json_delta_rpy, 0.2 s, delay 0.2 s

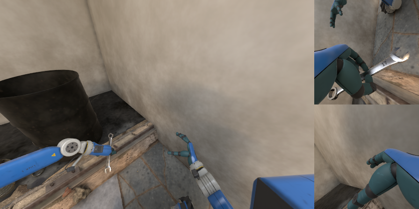R 468 -170 374, 67 73 -14, 74 -62 26, 96, tips 15 -12 123, 21 106 124, 4 106 125. L 523 200 293, 42 -4 -91, 9 100 0, 6, tips 17 -30 106, 18 -58 109, 6 -45 63. Base. Head -10 35. Camera 138 -15 884, 81 -14 -57, -18 -98 0

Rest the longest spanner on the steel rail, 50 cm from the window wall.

{"left": {"position": {"x": 7.5, "y": 15.5, "z": -2.6}, "rotation": {"roll": -0.3, "pitch": 2.6, "yaw": 3.4}, "grip": 0.00}}
